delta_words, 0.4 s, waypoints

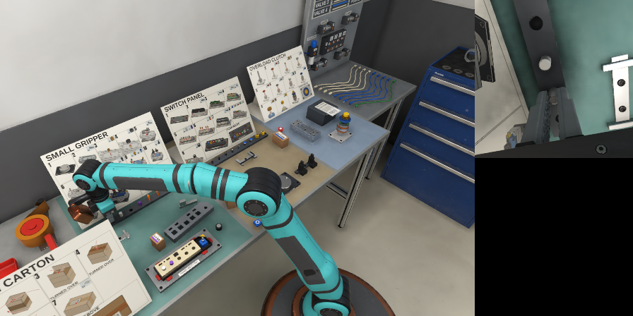R -469 942 713, 1 100 0, 67 -1 -75, 10. Base. Camera 975, 0 67 74, 100 0 0

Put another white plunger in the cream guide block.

R right 17 up 64 near 2 tipaway 0 close 10
